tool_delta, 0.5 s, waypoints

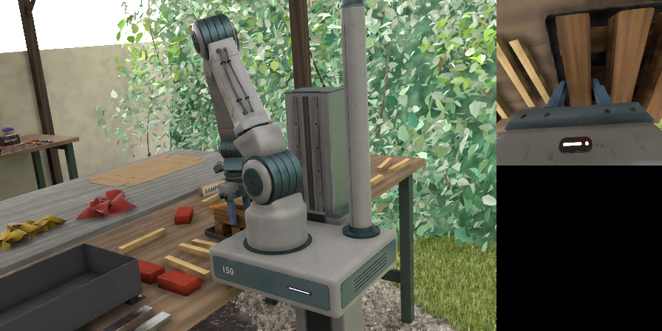R -71 516 1451, 1 100 0, 70 0 71, 50. Base. Camera 585, -2 24 97, 100 9 0

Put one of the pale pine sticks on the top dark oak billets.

R501499477501500500494 B500500500
